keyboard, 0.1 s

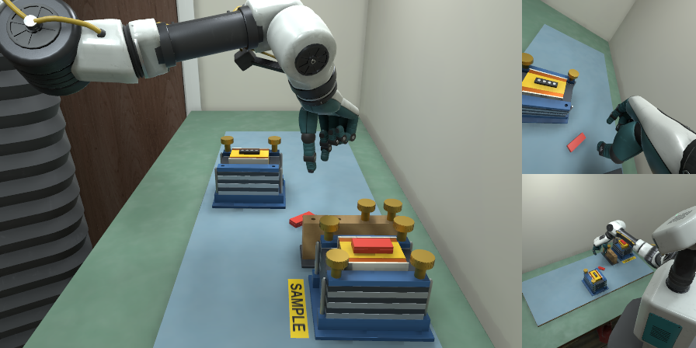R 93 265 645, 0 100 0, 53 0 85, 22, tips 15 21 125, 15 73 125, 7 44 74, -10 40 66, -22 39 60. Base. Camera 398, -1 41 91, 100 1 0

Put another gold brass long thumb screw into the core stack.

B -2 -14 0.0
